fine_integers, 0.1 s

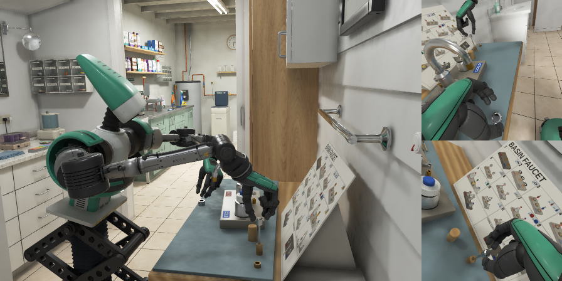R 658 -295 121, 2 1 -100, 81 58 2, 23, tips 15 28 125, 23 67 125, 6 65 126, -10 40 66, -22 39 60. L 421 45 60, -31 -27 -91, -59 80 -4, 43, tips 15 -18 124, 24 -76 125, 6 -76 125, -10 -40 66, -21 -39 59. Base. Camera 713 -1161 470, -20 96 -17, 98 20 -2
65797,-29473,12077,14316,27774,289,2278,1491,2848,12450,2345,6712,12510,629,6541,12556,-970,4039,6577,-2155,3926,5980,42081,4503,6027,8428,-26045,2355,4302,1478,-1758,12433,2422,-7561,12483,648,-7559,12521,-955,-4019,6576,-2139,-3938,5940,0,0,0

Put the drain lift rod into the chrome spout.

65750,-29466,11154,14311,27771,288,1466,1491,3246,12451,2346,6262,12521,629,5934,12559,-977,4022,6600,-2142,3918,6001,42079,4508,6031,8427,-26045,2356,4335,1544,-1714,12429,2417,-7492,12478,644,-7628,12516,-956,-4019,6583,-2124,-3948,5942,3,6,1
